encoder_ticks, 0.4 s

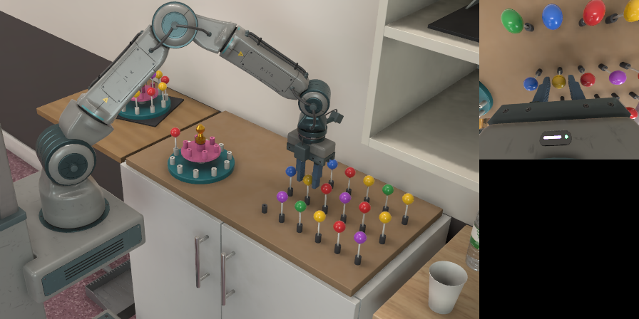R joints 18 41 -31 88 24 58 -57, 505 -353 95, 0 0 -100, 2 -100 0, 36. Torso joints 460. Base. Camera -565 -1136 976, 61 58 -53, 69 -72 1
2251,2512,1694,3050,2319,2704,1403,36,460,0,0,2048

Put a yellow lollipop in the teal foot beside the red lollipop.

2252,2513,1695,3050,2319,2704,1403,21,460,0,0,2048
